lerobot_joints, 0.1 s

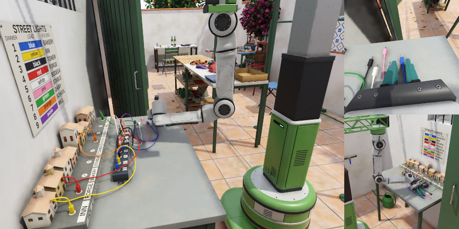R joints 21 -10 -3 92 -56 -65 -98, 635 -302 41, 11 -81 -57, -99 -14 0, 24. Torso joints 591. Base. Camera 681 929 562, -12 -92 -38, -99 14 -3
{"j1.pos": 20.6, "j2.pos": -9.6, "j3.pos": -3.3, "j4.pos": 91.7, "j5.pos": -55.5, "j6.pos": -65.0, "j7.pos": -98.1, "grip.pos": 25, "t1.pos": 591.3, "forward.pos": 0.0, "left.pos": 0.0, "turn_left.pos": 0.0}

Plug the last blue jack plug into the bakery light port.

{"j1.pos": 21.3, "j2.pos": -8.2, "j3.pos": -1.7, "j4.pos": 88.6, "j5.pos": -55.6, "j6.pos": -62.0, "j7.pos": -98.0, "grip.pos": 25, "t1.pos": 591.3, "forward.pos": 0.2, "left.pos": 0.2, "turn_left.pos": 0.0}
